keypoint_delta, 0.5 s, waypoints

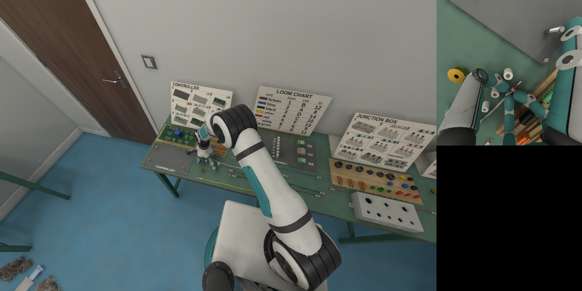R -84 905 499, -3 100 1, 59 0 81, 14, tips 0 -15 133, 113 -36 129, 9 12 132, -8 12 131, -110 -35 132. Base. Camera 1760, 0 83 55, 100 0 0

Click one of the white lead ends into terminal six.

R501506500497499495502499502t500500500i500500500m500500500r499501503l496499496 B500500500
